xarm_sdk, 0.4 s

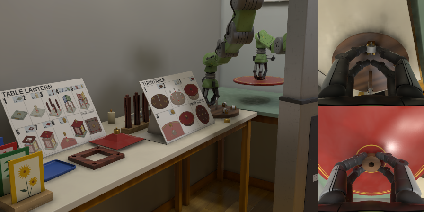R 535 -409 167, 0 0 -100, -36 93 0, 17, tips 19 -15 145, 18 18 145, -18 20 145, -18 -18 145. L 560 -16 48, 0 0 -100, -19 -98 0, 19, tips 18 18 147, 18 -17 147, -18 -8 144, -18 7 144. Base. Camera -1043 1349 514, 83 -52 -22, -53 -84 -2
right.set_servo_cartesian([534.6, -409.1, 167.3, -179.8, -0.1, -158.9])
right.set_gripper_position(116)
right.move_thumb(18.7, -15.3, 145.2)
right.move_index(18.4, 17.9, 145.3)
right.move_middle(-18.4, 19.7, 145.3)
right.move_ring(-18.4, -18.0, 145.3)
left.set_servo_cartesian([560.4, -16.1, 47.7, -180.0, -0.2, -10.9])
left.set_gripper_position(128)
left.move_thumb(18.1, 17.7, 147.3)
left.move_index(18.4, -17.3, 147.1)
left.move_middle(-18.4, -8.4, 144.0)
left.move_ring(-18.4, 6.6, 143.6)
base.move(0.0, 0.0, 0.0)

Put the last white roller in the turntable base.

right.set_servo_cartesian([534.5, -408.9, 169.8, -179.7, 0.0, -158.9])
right.set_gripper_position(11)
right.move_thumb(15.7, 14.7, 127.2)
right.move_index(27.4, -24.1, 119.3)
right.move_middle(-11.4, -27.3, 109.3)
right.move_ring(-10.4, 26.0, 116.3)
left.set_servo_cartesian([559.5, -15.6, 46.5, -180.0, 0.0, -10.9])
left.set_gripper_position(172)
left.move_thumb(18.1, 21.9, 146.4)
left.move_index(18.4, -20.7, 146.2)
left.move_middle(-18.4, -13.1, 144.0)
left.move_ring(-18.4, 11.3, 143.6)
